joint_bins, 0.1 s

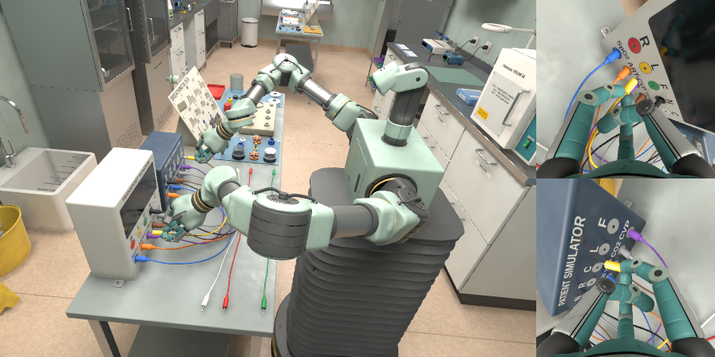R joints 116 34 -122 109 -138 71 71, 623 -186 976, 64 -5 -77, -77 7 -64, 12, tips 0 28 102, 10 -6 144, -2 2 141. L joints 115 36 -123 111 -143 68 71, 624 184 973, 68 -1 -73, 73 -1 68, 16, tips 0 -29 103, 9 -5 145, -9 -3 145. Torso joints 308. Base. Camera 357 798 1614, 0 -82 -58, -100 -6 7

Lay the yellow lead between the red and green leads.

135 126 127 136 128 139 137 38 128 128 128 128 128 128 128 128 128 134 128 128 137 127 141 136 0 128 128 128 128 128 128 128 128 128 128 128 128 128
